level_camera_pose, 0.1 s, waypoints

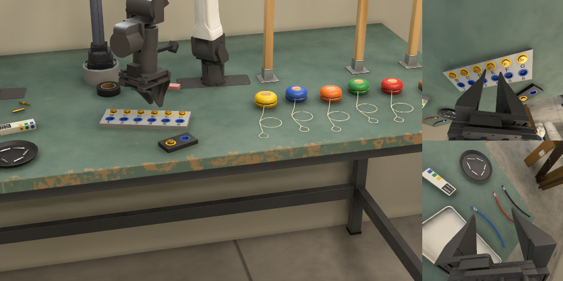R -616 642 1441, 38 72 -58, -30 -50 -81, 75. L -144 720 1546, -7 100 -7, 82 2 -57, 27. Camera 1565, -1 47 88, 100 1 0
R346660610538572442470450419075 L464680637493600493582502443027

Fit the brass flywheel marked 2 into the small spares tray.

L464681636
